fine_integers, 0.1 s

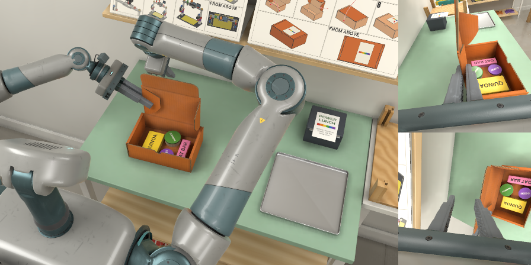R 636 -9 320, 54 2 -84, -84 -3 -54, 44. L 626 75 142, 3 -88 -47, -100 -3 0, 7. Base. Camera -221 -387 1157, 60 20 -78, 34 -94 1
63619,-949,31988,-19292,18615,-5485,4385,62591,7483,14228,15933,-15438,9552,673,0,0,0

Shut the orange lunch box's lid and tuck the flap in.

67105,-914,29706,-18781,18123,-6126,4385,62727,7490,14168,15918,-15396,9551,0,-13,-1,1
